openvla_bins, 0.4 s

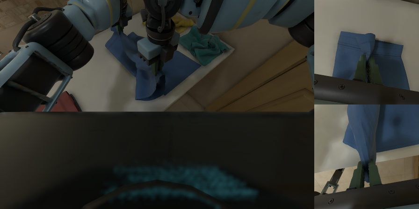R -1 -122 377, -6 42 91, 76 -57 31, 11. L -199 -394 561, -29 9 95, 76 -59 29, 6. Base. Head 0 69. Camera 1258, 0 -36 -93

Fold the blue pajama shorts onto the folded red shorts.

128 128 128 128 128 128 13 123 132 127 128 128 128 17 131 124 128 128 128
